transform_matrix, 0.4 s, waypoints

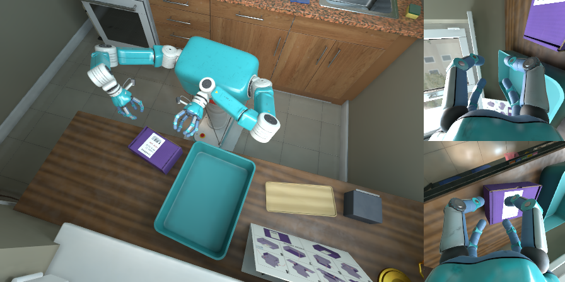R 497 -212 181, 4 37 -93, 78 57 26, 49, tips 0 -32 123, 31 0 123, 0 31 123, -32 0 123. L 508 50 234, 96 -11 -27, -27 -68 -68, 50, tips 0 31 123, 31 0 124, 0 -32 123, -32 0 123. Base. Camera 812 324 991, -38 -17 -91, -43 90 1
right matrix: -0.628 0.777 0.037 0.497 0.730 0.573 0.373 -0.212 0.269 0.261 -0.927 0.181; gripper: 0.049; thumb: 0.000 -0.032 0.123; index: 0.031 0.000 0.123; middle: 0.000 0.031 0.123; ring: -0.032 0.000 0.123
left matrix: 0.111 -0.267 0.957 0.508 -0.724 -0.681 -0.106 0.050 0.681 -0.681 -0.269 0.234; gripper: 0.050; thumb: 0.000 0.031 0.123; index: 0.031 0.000 0.124; middle: 0.000 -0.032 0.123; ring: -0.032 0.000 0.123
base: 0.000 0.000 0.000

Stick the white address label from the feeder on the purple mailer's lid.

done
